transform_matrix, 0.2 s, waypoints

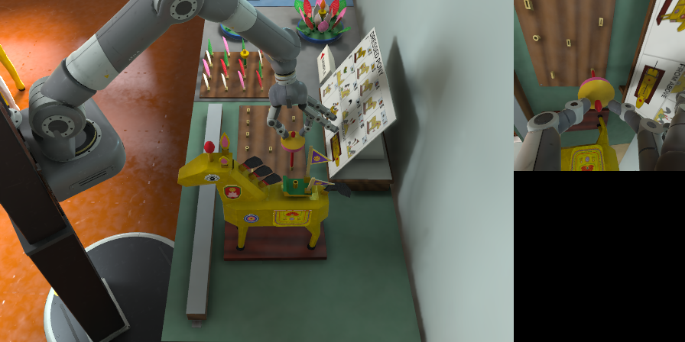R 649 -153 183, 0 -27 -96, 83 -54 15, 29, tips 0 -27 176, 30 124 157, 0 25 178, -30 122 159. Base. Camera -23 -949 1266, 35 52 -78, 82 -57 -1
matrix: 0.561 0.828 0.003 0.649 0.798 -0.540 -0.266 -0.153 -0.218 0.152 -0.964 0.183; gripper: 0.029; thumb: 0.000 -0.027 0.176; index: 0.030 0.124 0.157; middle: 0.000 0.025 0.178; ring: -0.030 0.122 0.159
base: 0.000 0.000 0.000

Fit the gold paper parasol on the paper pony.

matrix: 0.563 0.827 0.001 0.649 0.797 -0.542 -0.266 -0.153 -0.219 0.151 -0.964 0.183; gripper: 0.022; thumb: 0.000 -0.022 0.176; index: 0.030 0.125 0.157; middle: 0.000 0.021 0.178; ring: -0.030 0.125 0.156
